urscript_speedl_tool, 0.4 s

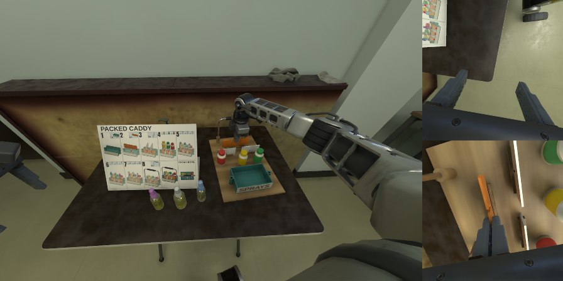R 125 457 528, -2 100 10, 17 10 -98, 2. L -392 285 129, 0 100 0, -1 0 -100, 75. Base. Head -19 41. Camera 527, 0 66 75, 100 0 0

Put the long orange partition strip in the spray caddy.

speedl(in_tool([-0.002, 0.041, -0.196, -0.03, -0.03, 0.00]), a=5) # right
rq_move(255) # right
speedl(in_tool([0.000, 0.000, 0.000, 0.00, 0.00, 0.00]), a=5) # left
rq_move(80) # left
set_base([0.000, 0.000, 0.000])
set_head([0.00, 0.00])
